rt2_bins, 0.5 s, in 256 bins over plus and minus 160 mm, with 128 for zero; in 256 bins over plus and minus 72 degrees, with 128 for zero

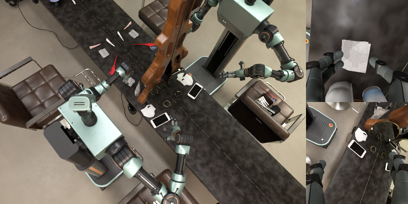R 403 -256 1048, 15 50 -85, 81 43 40, 126, tips 0 -75 146, 12 74 147, -12 74 147. L 527 289 761, 13 3 -99, 96 25 13, 53, tips 0 35 146, 12 -36 147, -12 -36 147. Camera 7 -383 2367, 31 23 -92, 74 -66 9

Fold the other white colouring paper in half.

0 127 128 128 128 128 128 0 128 128 128 128 128 128 128 128 128 119 126 183 133 110 128 62 128 138 128 128 121 128 128 121 128
